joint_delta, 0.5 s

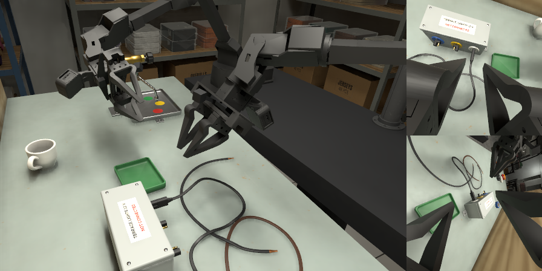R joints 18 38 68 65 79 -1, 516 -137 979, -20 87 -46, 10 48 87, 66. L joints 56 37 60 145 -62 63, 484 27 969, 63 -3 -77, -7 -100 -2, 28. Camera 681 414 1256, -43 -74 -52, -87 49 3

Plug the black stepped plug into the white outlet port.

done
